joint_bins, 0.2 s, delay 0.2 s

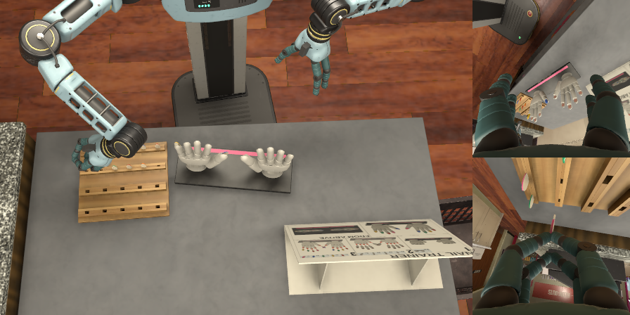R joints 104 56 -126 102 -112 105 -134, 429 -441 132, -17 -71 -68, 98 -8 -17, 0, tips 19 -7 129, 19 5 131, -19 5 130, -19 -4 130. L joints 85 70 -61 139 103 -93 -74, 343 173 276, 15 -21 -97, 81 58 0, 112, tips 18 66 131, 19 -66 131, -19 -66 131, -19 66 131. Torso joints 719. Base. Camera 994 -103 1445, -35 6 -93, 16 99 0

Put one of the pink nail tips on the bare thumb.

136 111 138 129 159 130 147 1 128 128 128 128 128 128 128 128 128 128 128 128 128 128 128 128 128 128 128 255 128 128 128 128 128 128 128 128 128 128 128 128 128 128 128 128
